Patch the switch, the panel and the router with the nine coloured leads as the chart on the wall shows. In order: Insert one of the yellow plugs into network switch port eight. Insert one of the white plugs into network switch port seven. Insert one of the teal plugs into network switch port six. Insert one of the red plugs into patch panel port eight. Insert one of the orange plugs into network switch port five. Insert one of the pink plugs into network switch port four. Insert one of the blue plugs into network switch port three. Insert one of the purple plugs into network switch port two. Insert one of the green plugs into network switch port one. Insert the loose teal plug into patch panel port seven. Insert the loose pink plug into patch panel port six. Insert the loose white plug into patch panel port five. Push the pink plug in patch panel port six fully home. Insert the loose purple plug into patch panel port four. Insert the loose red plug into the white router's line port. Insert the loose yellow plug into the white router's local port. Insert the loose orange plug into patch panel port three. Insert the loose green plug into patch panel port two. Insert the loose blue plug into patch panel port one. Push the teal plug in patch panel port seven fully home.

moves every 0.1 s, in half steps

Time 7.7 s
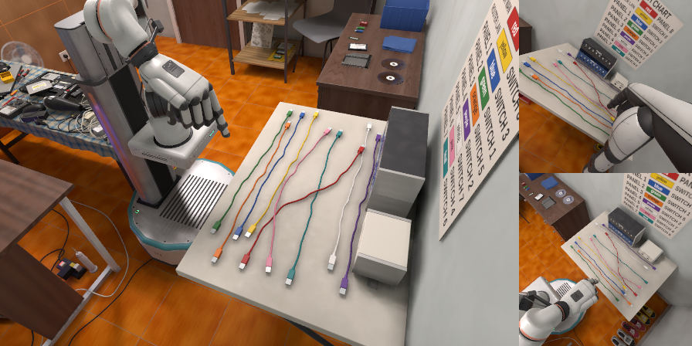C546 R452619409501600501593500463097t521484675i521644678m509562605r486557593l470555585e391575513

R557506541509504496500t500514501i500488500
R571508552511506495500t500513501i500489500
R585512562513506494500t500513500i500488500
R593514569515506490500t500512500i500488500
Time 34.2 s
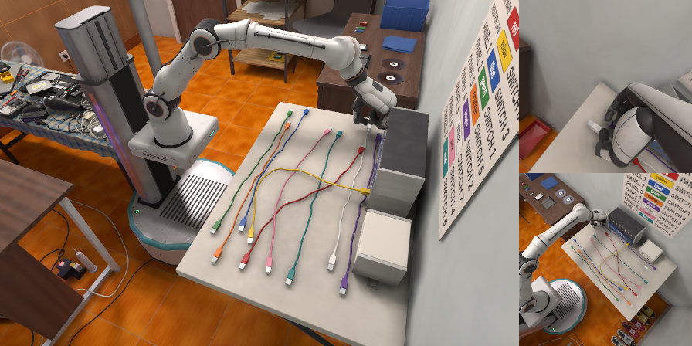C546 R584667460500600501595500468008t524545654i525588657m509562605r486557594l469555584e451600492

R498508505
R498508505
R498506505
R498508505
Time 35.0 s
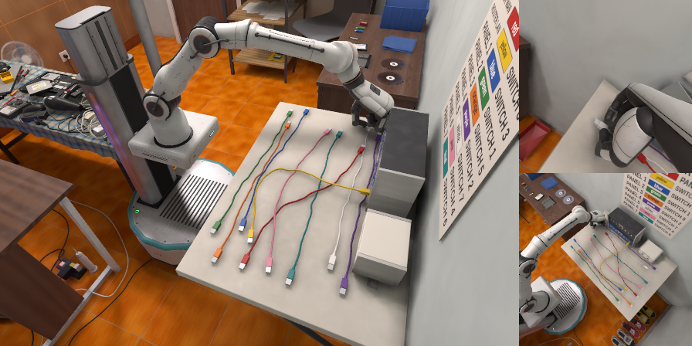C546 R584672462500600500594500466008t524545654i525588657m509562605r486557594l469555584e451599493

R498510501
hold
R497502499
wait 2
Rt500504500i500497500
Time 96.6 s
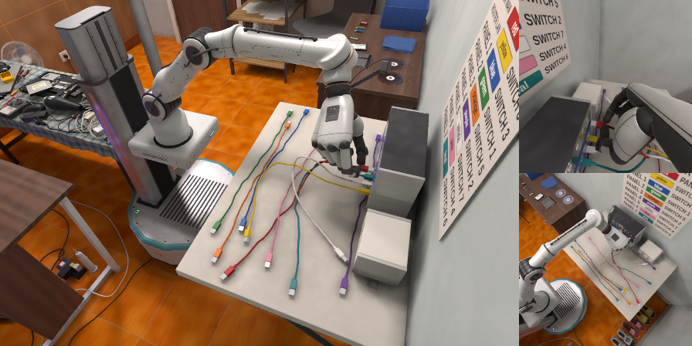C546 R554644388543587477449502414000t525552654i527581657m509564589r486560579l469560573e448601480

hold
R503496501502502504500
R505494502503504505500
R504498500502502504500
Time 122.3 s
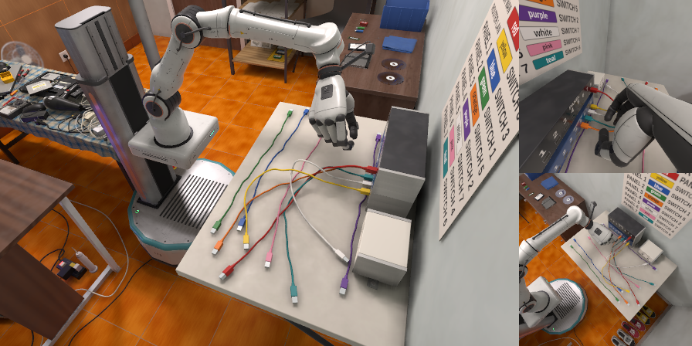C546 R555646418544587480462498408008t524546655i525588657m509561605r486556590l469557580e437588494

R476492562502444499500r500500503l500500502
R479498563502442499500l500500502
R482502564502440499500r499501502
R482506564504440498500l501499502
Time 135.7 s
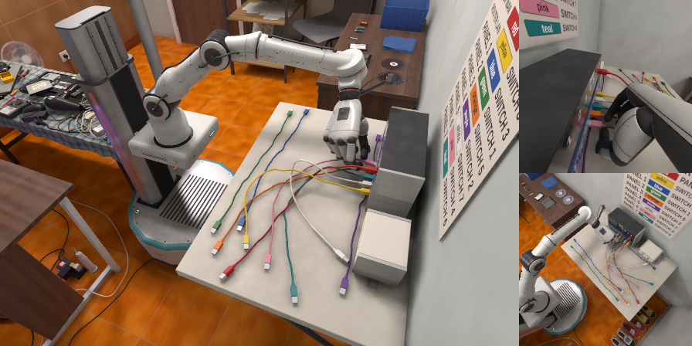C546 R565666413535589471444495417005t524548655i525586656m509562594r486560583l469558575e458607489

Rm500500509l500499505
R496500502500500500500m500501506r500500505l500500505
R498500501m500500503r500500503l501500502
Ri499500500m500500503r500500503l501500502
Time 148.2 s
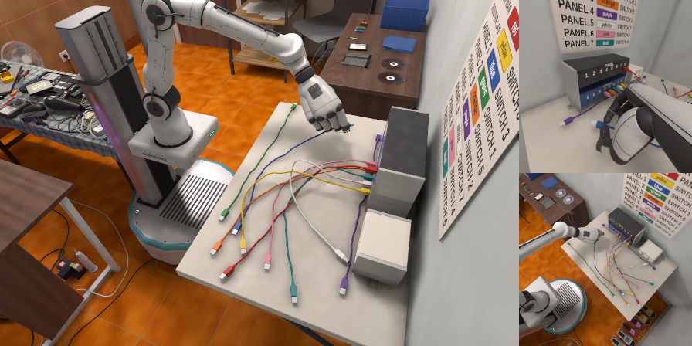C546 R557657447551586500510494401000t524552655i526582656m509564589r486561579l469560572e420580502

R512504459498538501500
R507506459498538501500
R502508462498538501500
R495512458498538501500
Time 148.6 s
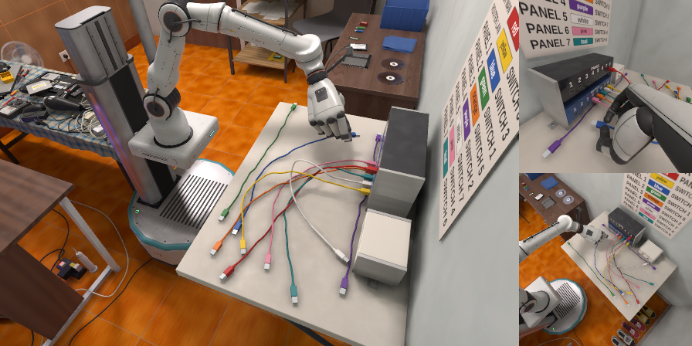C546 R559659437548586486482494402000t524552655i526582656m509564589r486561579l469560572e432585500

R495514458498536501500
R500516453498536501500
R511516453500534500500
R528516456500526500500
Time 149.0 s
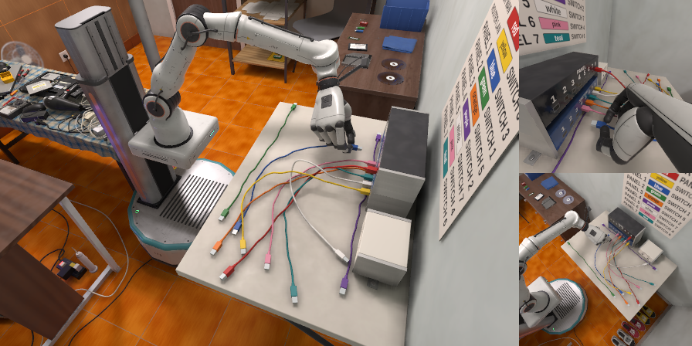C546 R560662426543586473457494410000t524552655i526582656m509564589r486561579l469560572e444592497

R538512464498516501500
R535508477
R523502487499502498500
R510498493
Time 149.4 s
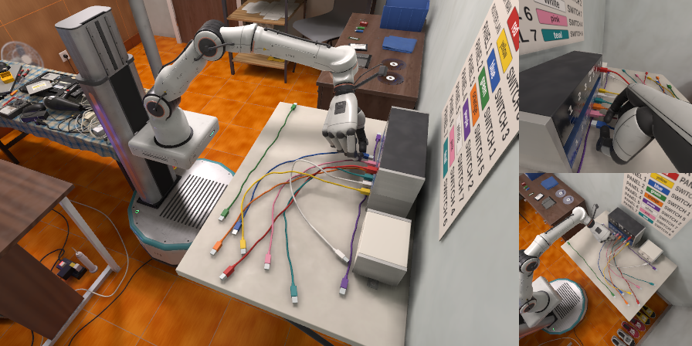C546 R567665421540587470450493414000t524552655i526582656m509564589r486561579l469560572e454602494

hold
hold
hold
R500496500503500501500
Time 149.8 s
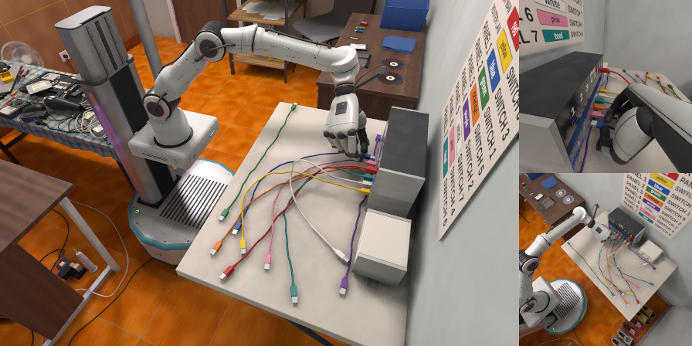C546 R568665420540586470450493414000t524552655i526582656m509564589r486561579l469560572e455602494

R503494501
R504496498503500501500
R504498498
hold
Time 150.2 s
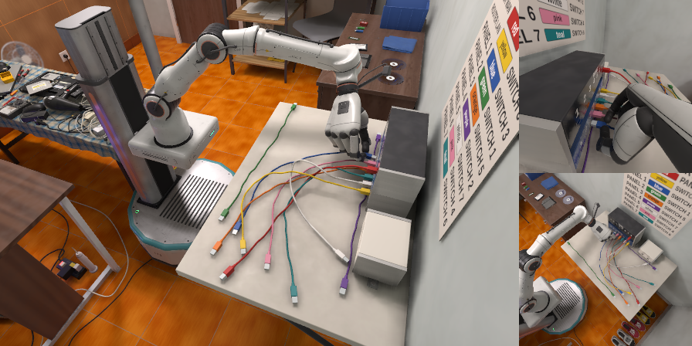C546 R569664420539587471450494414000t524552655i526582656m509564589r486561579l469560572e456604493

hold
hold
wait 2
R499496498
R501496497501500502500
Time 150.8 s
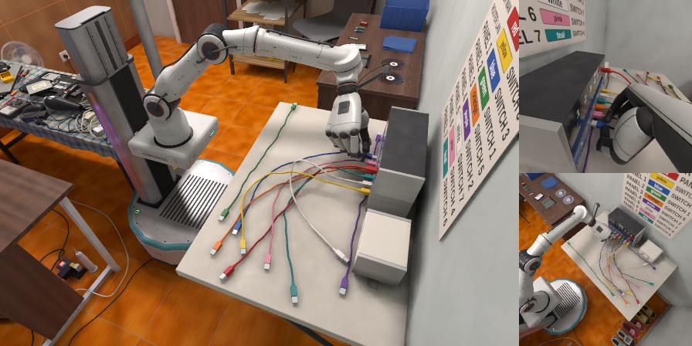C546 R569664420539587471450494414000t524552655i526582656m509564589r486561579l469560572e456604493

R501498497
R501500497
R501498497
R502498499
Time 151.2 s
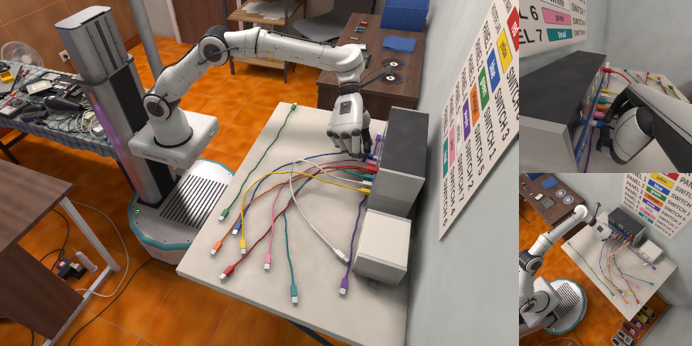C546 R570664420539588472450494414000t524552655i526582656m509564589r486561579l469560572e457605493

R504498498
R504498498
R503498496499500498500
R505498496
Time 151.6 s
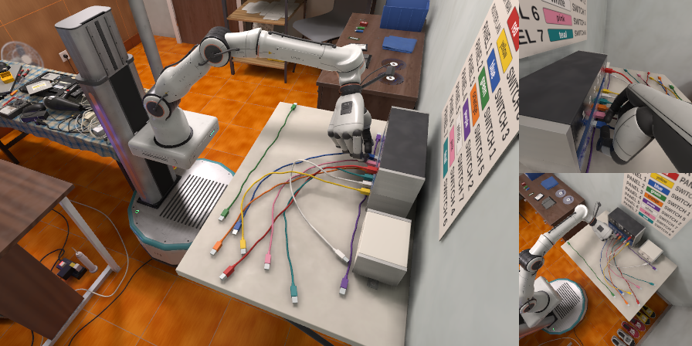C546 R571664419539588472450494414000t524552655i526582656m509564589r486561579l469560572e458606492

R505498497
R505498497
R504498498
hold
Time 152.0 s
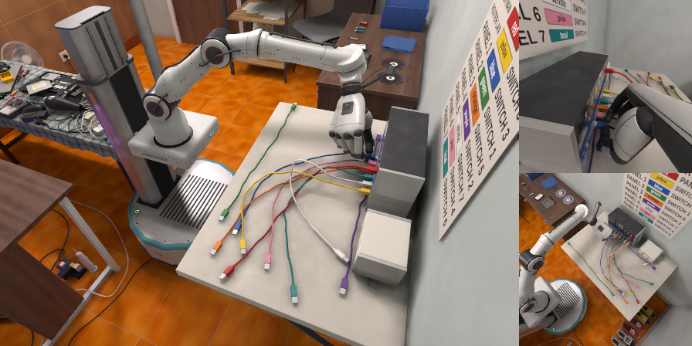C546 R571664419539587471450494414000t524552655i526582656m509564589r486561579l469560572e459607492

R498498501
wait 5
Rt501507497i501493497
Rt499500500i500499500
Rt500499500i500501500
Rt500498500i500502500
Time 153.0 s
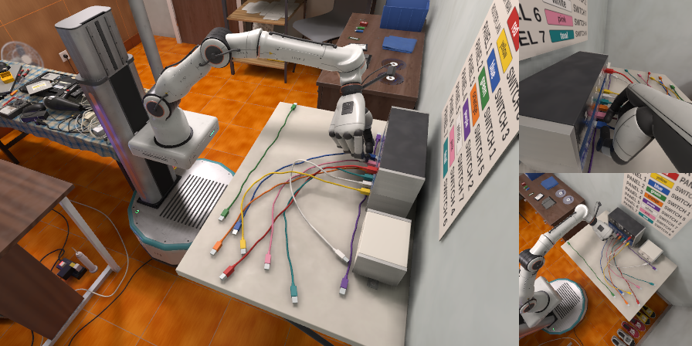C546 R571664419539587471450494414000t523551655i525583657m509564589r486561579l469560572e458607492

Rt501498500i500502500
Rt501498500i500502500
Rt500498500
Ri500502500
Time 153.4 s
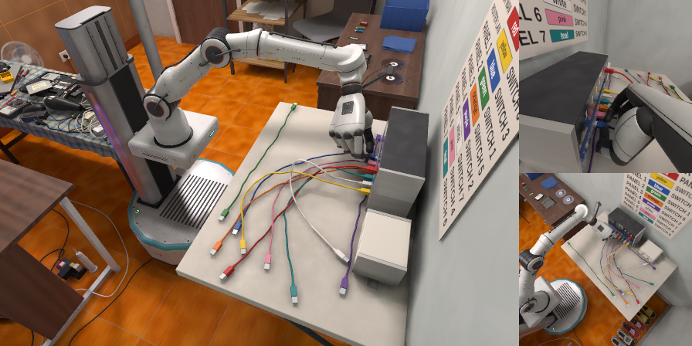C546 R572664419539587471450494414004t524549655i526585656m509564589r486561579l469560572e459607492

R493500499
R487504500i499502500
R482504500500502500500
R481504502i499500500m500499503r500499502l500499502
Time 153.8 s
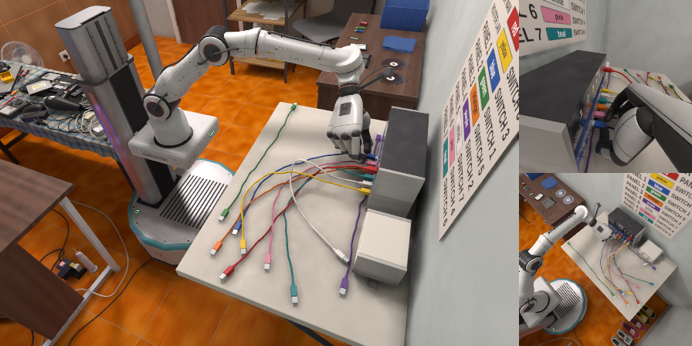C546 R569665419539587471449494414005t524548655i525586656m509564589r486561579l469560572e457605492

R486504502500502500500m500499505l501498503
Ri500500501m500498509r500499505l500498503
Rm500499510r500496506l501496505
Rm500500509r500498509l501498508
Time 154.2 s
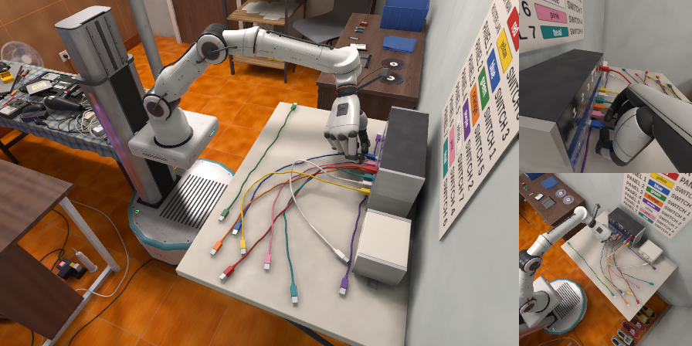C546 R568666420539587471449494414004t524548655i525585656m509561598r486558584l469557576e456604493

Rm500500507
Rt500505500i500495500m499500505r500501507l501500506
hold
Ri500495500
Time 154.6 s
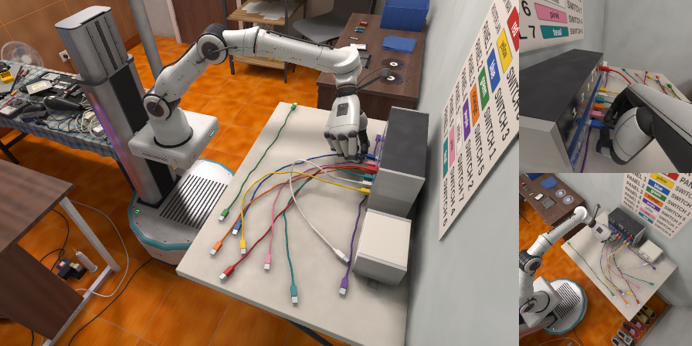C546 R568666419539587471449494414000t524552655i525583657m509561605r486557593l470555584e456604493

Rt501504500i501495500
Ri501495500m500501500
Rt501503500i501494500
Rt500504500i500494500
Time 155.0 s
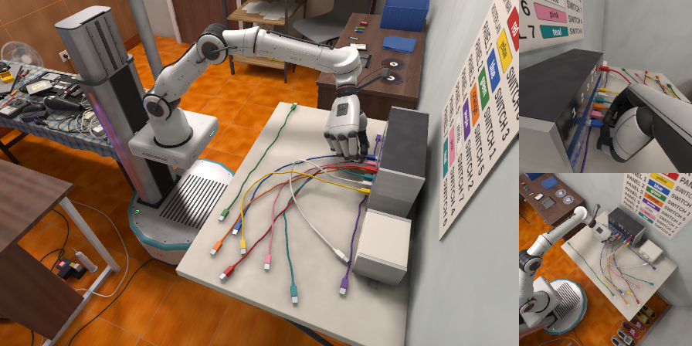C546 R568666419539587471449494414000t524555655i526579658m509562605r486557594l470555585e456604493

Rt500503498i500496498
Rt501510495i502490494m500500497r500500496l500501497
Rt502516491i503484490m500500495l501500496
R499498498t503518491i504483490r500500496l501501496
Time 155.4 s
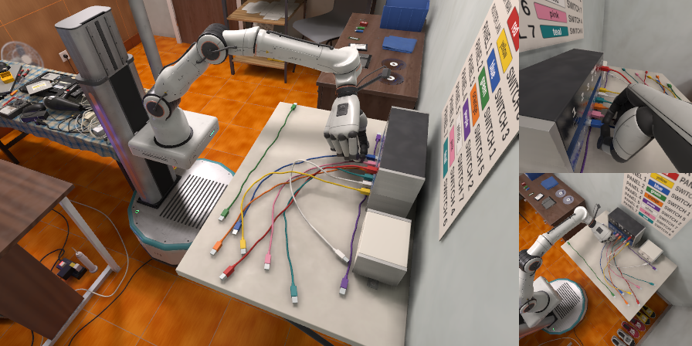C546 R568666420539587471449494414000t524556655i526577657m509562602r486557591l470556582e456604493

R503496496502500499500t502516492i503485492m500500495r500500496l501501496
R506496495t503516491i503485491m500500496r499500496l501501496
R508496494t503517491i503484491m500500496r499500496
R510496493m500500496r500501496l500501497
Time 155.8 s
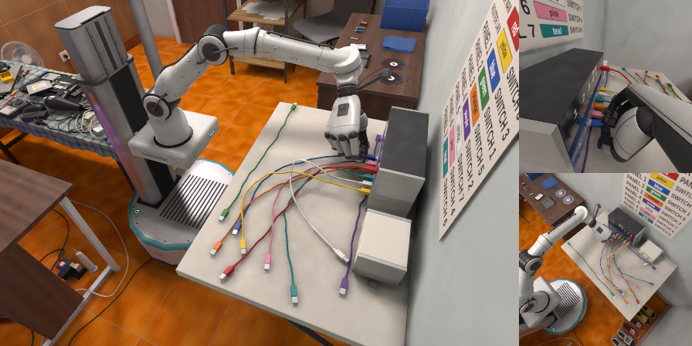C546 R568666419539588472448495415000t524556655i530576657m509562597r486557586l470557578e457605492

R516494492m500500496r500501496l500501497
R521494492m500500496r500501496l500501497
R518496491m500500496r500501497l500501497
R520494491
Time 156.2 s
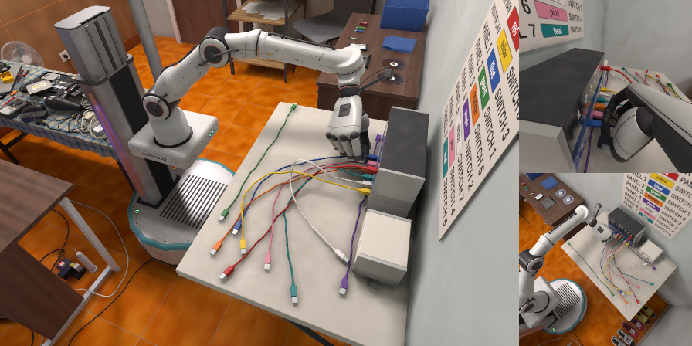C546 R569666419538588472448495415000t524557655i530576656m509562592r486558582l470558574e458607492

Rm500502498r499502498l500501498
R502500499500500500500
hold
Rm500501499r500502499
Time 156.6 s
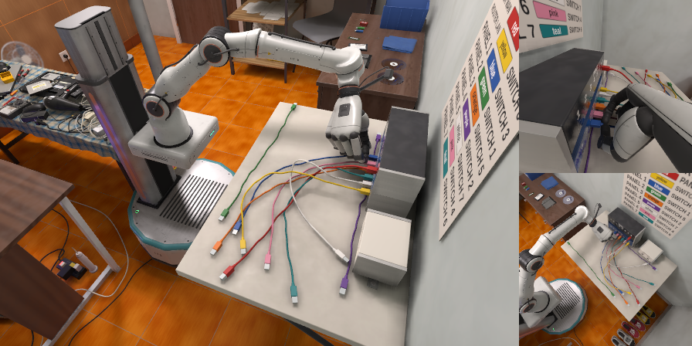C546 R569666419539588471447496415000t524557655i530576657m509564590r486560580l469559572e458606492

R503500496
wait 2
R499500498t502513492i499487492m500499502r500499501l500500502
R496500500t501502497i498496496m500498509r500499502l501498505
R490500502t501492499i497507499m500499510r500495509l501497510
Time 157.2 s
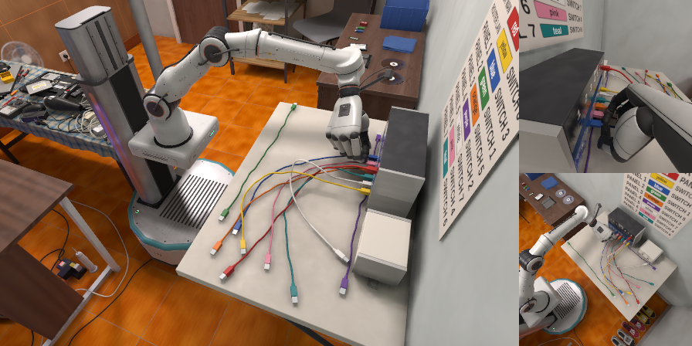C546 R569666419539588471447495415000t524556655i528576656m509563592r486560581l469559574e458606492

R487498506t501490500i497512500m500500509r500498508l501498506
R486492509t499489501i496514501m500500508r500499506
R488484508t499494501i496511502m500499507r500500503l500500502
R486470509t500499500r500500503
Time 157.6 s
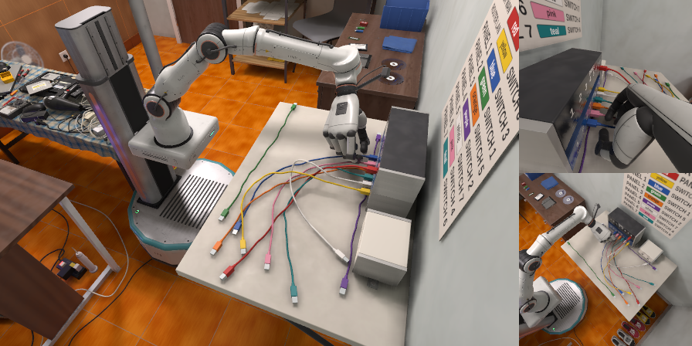C546 R567665421539588471448495415010t524545655i525590656m509562604r486558589l469556581e455603493

R482454513i500499500r500500503l500500502
R471436518501498502500i500497500r500500503l501500502
R460420523502494504500i500496500r500500503
R450424535507478510500i500498500
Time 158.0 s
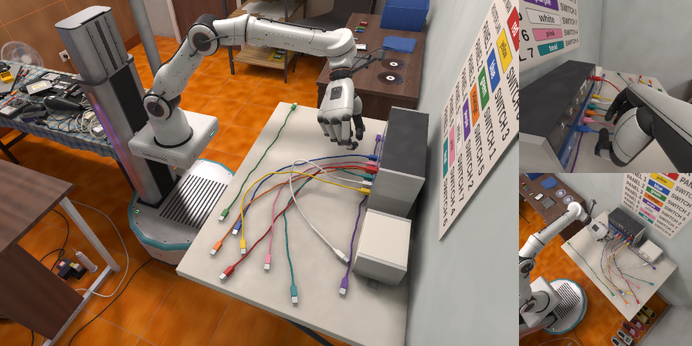C546 R561652424538588473450495414009t524546655i525589657m509562606r486557593l470556584e448596495

R445438546512458521500r500500501l500499501
R444452551511448528500
R450460553510446531500
R458468551507446530500
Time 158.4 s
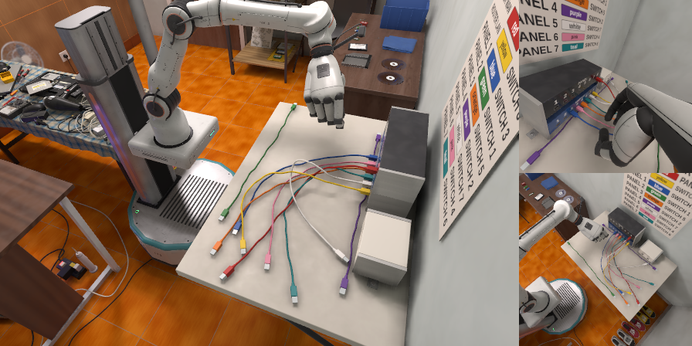C546 R549641437527596491485496401008t525546655i525588657m509562606r486557594l469555585e431585499

R465474548504446531500
R477478544501446530500
R491484537499446529500
R508490531494446529500
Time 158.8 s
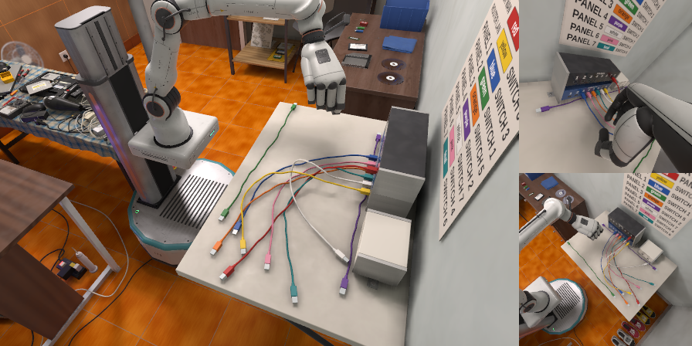C546 R543637447506600499527497404008t525546655i525588657m509562606r486557594l469555585e425582501

R522494527491446528500
R536500520488446526500
R549504514485446525500
R565510511483446521500
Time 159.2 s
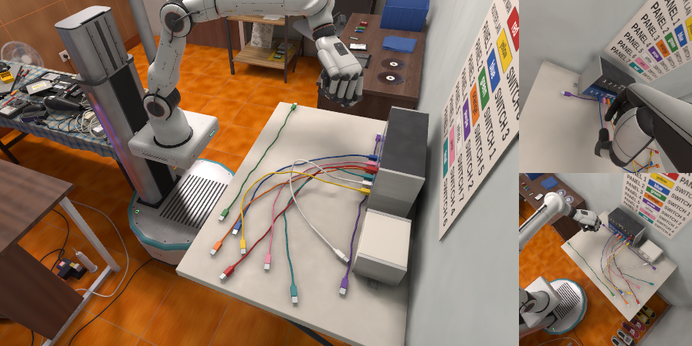C546 R549637451489599489560498420008t525546655i525588657m509562606r486557594l469555585e433585500

R579516507481446520500
R589528500477446517500
R596542497477446513500
R592560494479452508500
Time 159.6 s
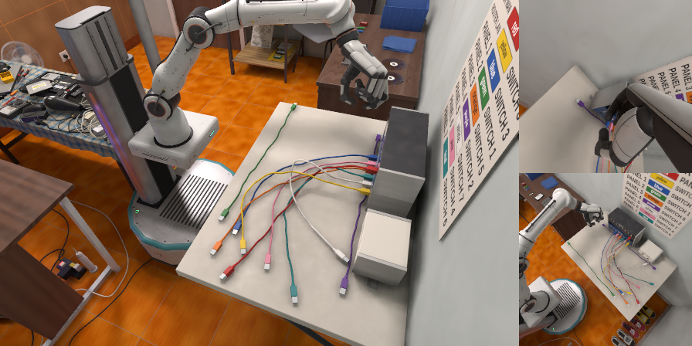C546 R569643451481592465590501456008t525546655i525588657m509562606r486557594l469555585e448595499

R586576490480460505500
R572580488486472502500
R554576488492482497500
R534560488
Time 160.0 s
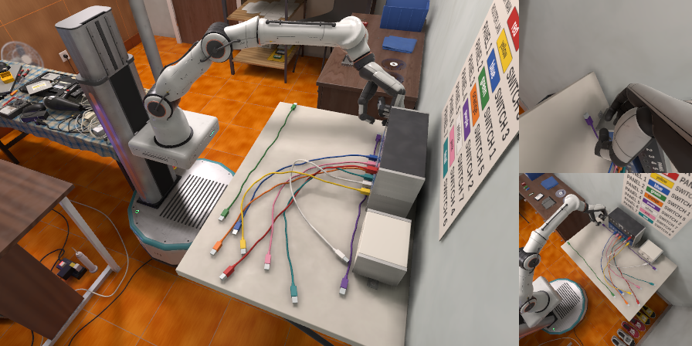C546 R584657448486587452597503476008t525546655i525588657m509562606r486557594l469555585e459606498

R520546491500496496500
R512526492
hold
R499498498499500498500
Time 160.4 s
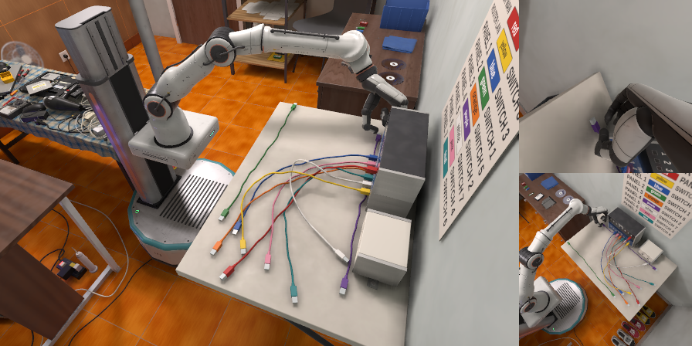C546 R589666447488587451598501479008t525546655i525588657m509562606r486557594l469555585e461609497

hold
hold
R497500504
R498504505
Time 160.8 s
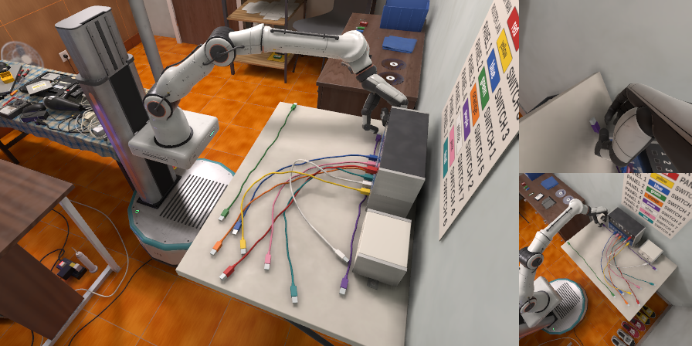C546 R589666447489586451598501479008t525546655i525588657m509562606r486557594l469555585e461608497

R496506506
R496508506501500497500
R497508504
R496508502
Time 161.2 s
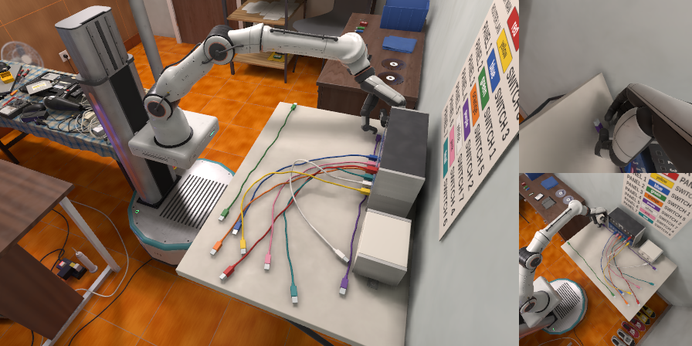C546 R589668448490587451598500479008t525546655i525588657m509562606r486557594l469555585e460607498

R496510500
R497508499
R496508497
R496510495
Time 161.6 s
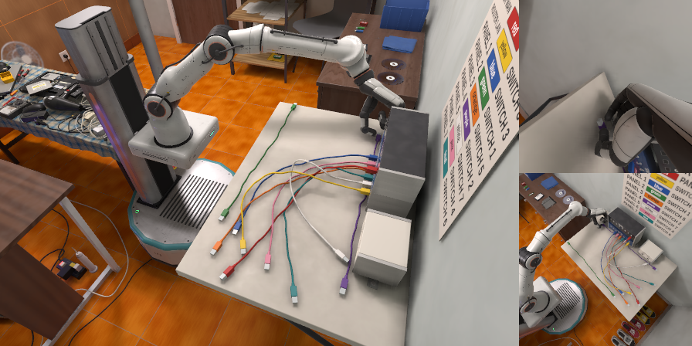C546 R589671448490587451598500479008t525546655i525588657m509562606r486557594l469555585e460607498

R496508495
hold
Ri500499500
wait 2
Rt500504500i501495500
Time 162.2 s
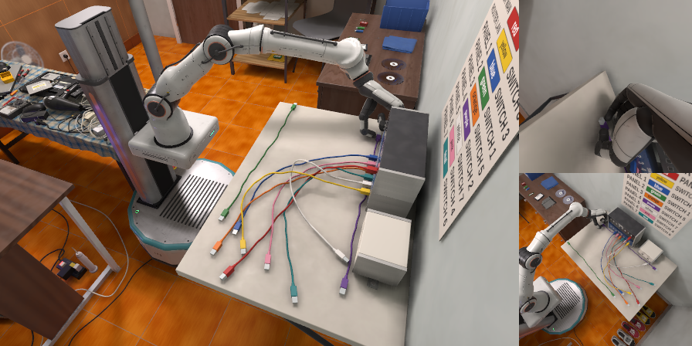C546 R588672448490587451598500479008t525546655i525588657m509562606r486557594l469555585e459607497

hold
Rt500504500i501495500
Rt500503500i500495500
Ri500495500
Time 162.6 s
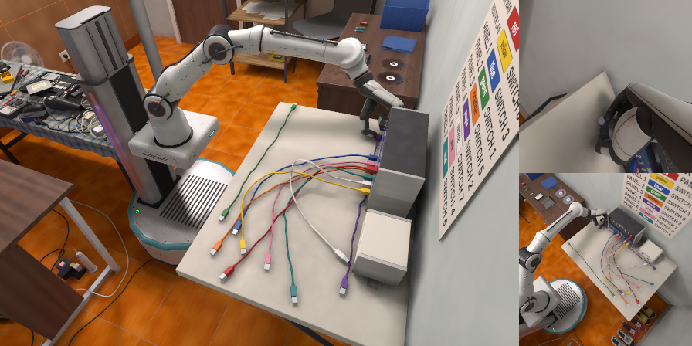C546 R588672448490587451598500479001t524550655i526583657m509562606r486557594l469555585e459607497

Rt500500499i500498499m500500499
Rt501504497i501496497m500500496r500500496l501501497
Rt501507495i501493495m500499495l501501496
R497494499t501505498i501496498m500500495r500500496
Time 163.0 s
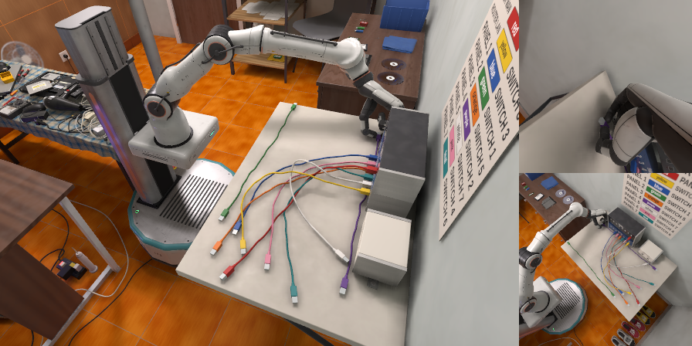C546 R588672448489587451598500479000t524550654i526581655m509561601r486557590l470556581e459607497

R494484501500498500500t500503499i500498500m500500495r500500496l501501496
R487476506499492498500m500500495r500500496
R477476513499486498500m500500496r500500496l501501497
R466482521500478500500t501504499i501496499m500500496r499501496l500501497
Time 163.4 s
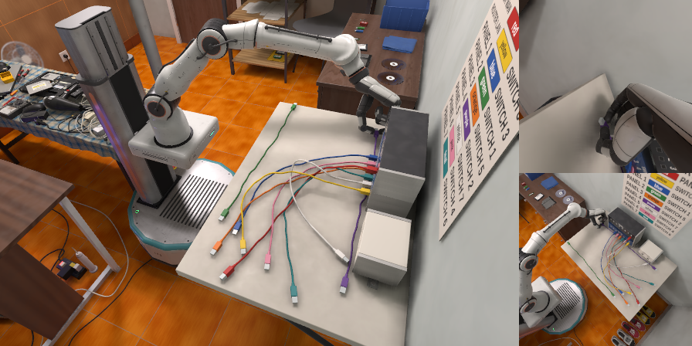C546 R585668450494586450599499487000t524550654i526582656m509562596r486557586l470557577e455602498

R457490527501472502500t501505498i501495498m500500496r499501496l500501497
R451496528503470501500t501506498i501494498m500500496r500501496l500501497
R448502529503468501500t501507497i501494497m500501496r500501497l500501497
R451506528502470499500t501508497i501493497r500501497
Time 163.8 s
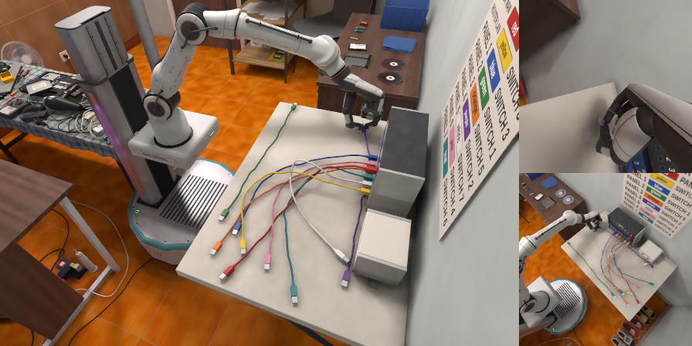C546 R577668456504586449600500508000t524550654i526581656m509562591r486558582l470558574e441591499

R458510524503474501500t501509496m500502498r499502498l500501498
R467514518503480501500
R479516512503486501500t502509496i502492497r499502499
R487512506
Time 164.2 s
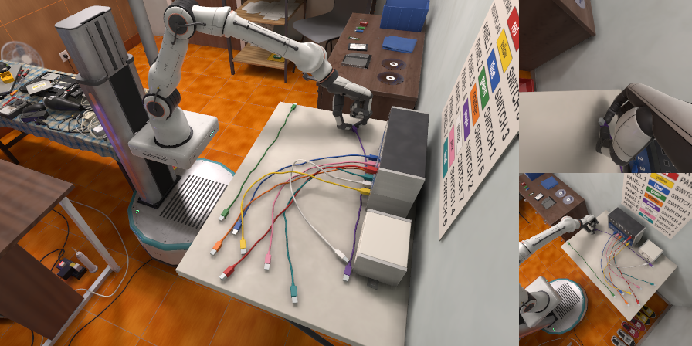C546 R571671460513586451597499524000t524551654i526581656m509564589r486560580l469560572e434586500

R494506501503498501500i501493497
Rt501506498i500496498r500501499
Rt501504498i500497499
Rr500501500
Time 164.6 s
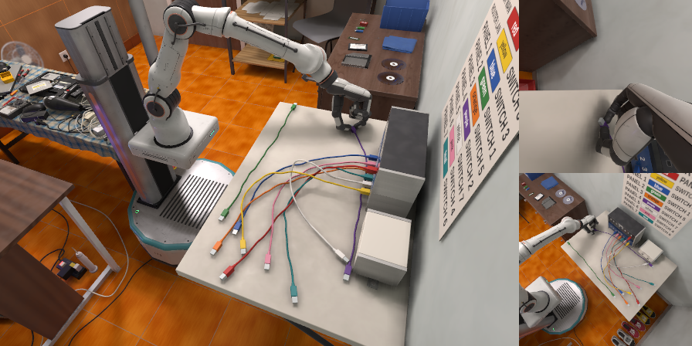C546 R570672460513587452597499524001t524550654i526581657m509564589r486561579l469560572e433586499

Rm500500501r500500501l500500501
hold
R496500500
hold
Rt501505498l501499500
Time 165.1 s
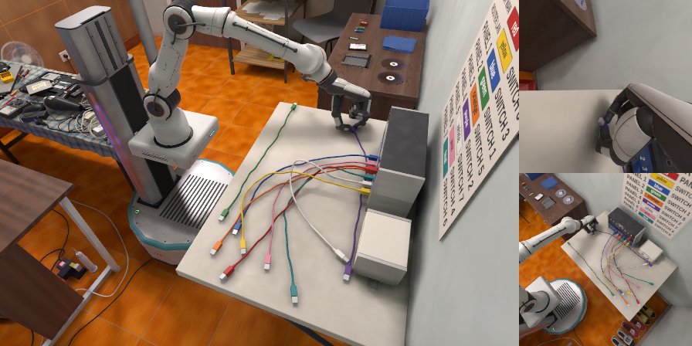C546 R570672461513587452597499524001t524550654i526581657m509564590r486561580l469559573e433586499

hold
Rt501506498r500500499l501500500
Rt501505498m500500499
Rt500502499i500498499m500500499
Rt500499500i500501500m500500501r500500501l500499500
Rm500500501l500499500
Rt500498500i500502500
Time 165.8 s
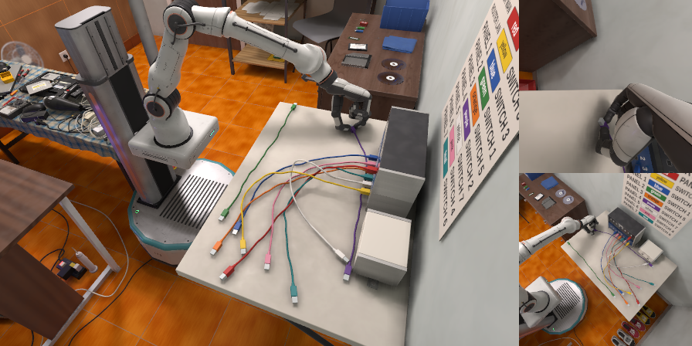C546 R570672461513587452597499524003t524549655i526582656m509564590r486561581l468559573e433586499

Rt501497500i500503500
Rt500495500i499505500r500500499l500501500
hold
Rt500497500i499504501
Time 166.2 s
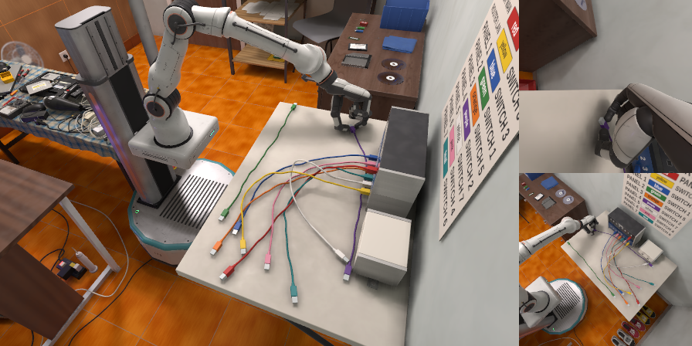C546 R570672461513587452597499524009t524545654i525586656m509564590r486561580l468559573e433586499

Ri500503501
hold
R498498496510504502500t500501500
R498496492523508502500t500502500i500501501
R499496489529508501500
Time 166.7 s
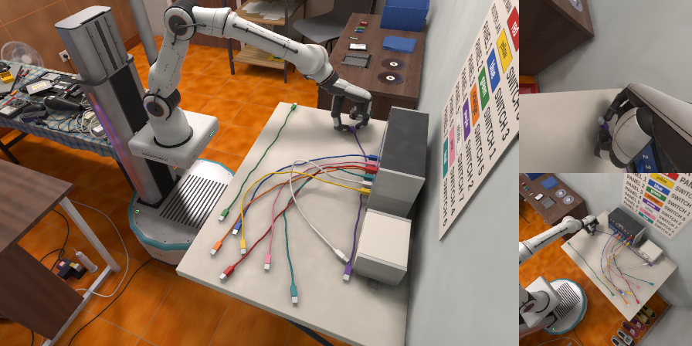C546 R570672460510590459598499521010t524545654i525588657m509564590r486561580l468559573e434586498

R498496492531508501500
R498494492531510501500i500499500
R499496489532510502500m500499505r500499502l501499502
R499496489532510502500m500499508r500497509l502496505
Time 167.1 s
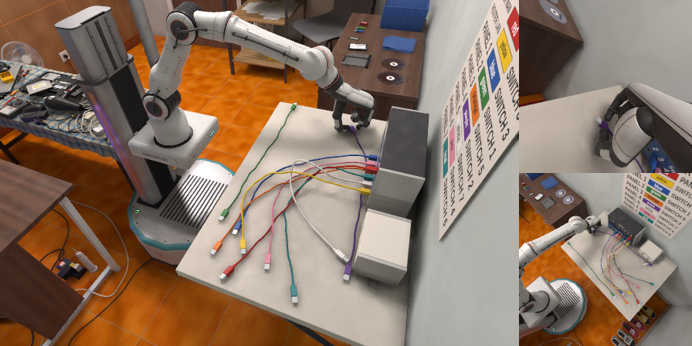C546 R570672460507597477599496515009t525546654i525588657m509564590r486561580l468559573e437588494

R499496489531510501500m500500508l502497509
R498496490531510501500m499500508r500499504l500500506
R498498490531510501500m499499507r500500503l500500504
R498500490531510501500m500500503r500500503l500500502
